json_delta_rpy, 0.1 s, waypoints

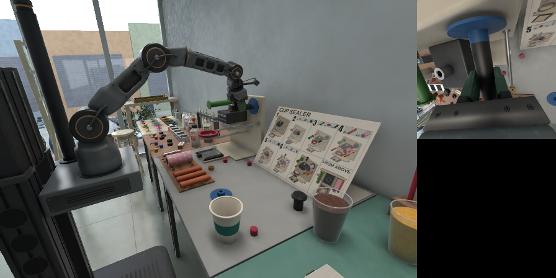R 702 53 282, 35 24 -91, -2 -97 -26, 30. Base. Camera 151 -766 452, 39 87 -32, 90 -43 -7

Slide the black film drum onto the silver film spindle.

{"arm": {"position": {"x": 1.4, "y": 0.3, "z": -0.1}, "rotation": {"roll": -0.1, "pitch": 0.1, "yaw": -0.1}, "grip": 0.43}, "base": {"forward": 0.1, "left": 0.0, "turn_left": 0.0}}
